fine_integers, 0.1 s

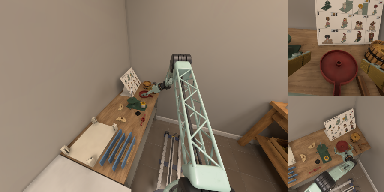R 1092 -213 881, 62 57 -55, 67 -74 -2, 176. Base. Head -20 36. Camera 63 179 1601, 76 -28 -58, -34 -94 0
109173,-21284,88126,-23287,-8774,-12472,17599,0,0,0,-3514,6205

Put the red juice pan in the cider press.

110748,-21906,87055,-23288,-8731,-12868,17599,-13,5,2,-3508,6207
